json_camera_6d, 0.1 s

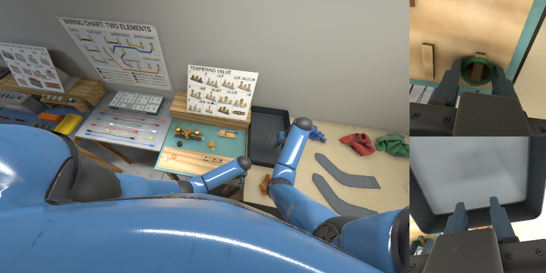R 448 59 820, 0 50 87, 98 16 -9, 36. L 188 242 857, 0 49 87, 98 17 -9, 47. Base. Head 11 60. Camera 882, 0 -50 -87
{"right": {"position": [0.448, 0.059, 0.820], "rotation": [0.188, -0.851, 0.491, 0.982, 0.163, -0.093], "gripper": 0.036}, "left": {"position": [0.188, 0.242, 0.857], "rotation": [0.193, -0.853, 0.486, 0.981, 0.168, -0.094], "gripper": 0.047}, "base": [0.000, 0.000, 0.000], "head": [0.188, 1.050]}

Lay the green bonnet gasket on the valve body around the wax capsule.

{"right": {"position": [0.448, 0.059, 0.820], "rotation": [0.188, -0.851, 0.491, 0.982, 0.163, -0.093], "gripper": 0.036}, "left": {"position": [0.183, 0.233, 0.851], "rotation": [0.193, -0.853, 0.486, 0.981, 0.168, -0.094], "gripper": 0.045}, "base": [0.000, 0.000, 0.000], "head": [0.187, 1.050]}
